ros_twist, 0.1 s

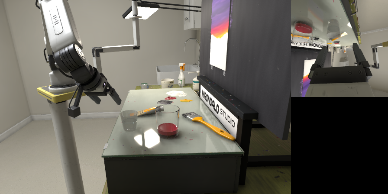R 526 -18 1053, -23 60 -77, -91 -42 -6, 68. Camera 1037 -319 1233, -71 64 -29, 68 73 -5

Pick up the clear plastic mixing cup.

twist: {linear: {x: 0.017, y: 0.043, z: -0.083}, angular: {x: 0.14, y: 0.20, z: -0.43}}
gripper: {position: 0.068}
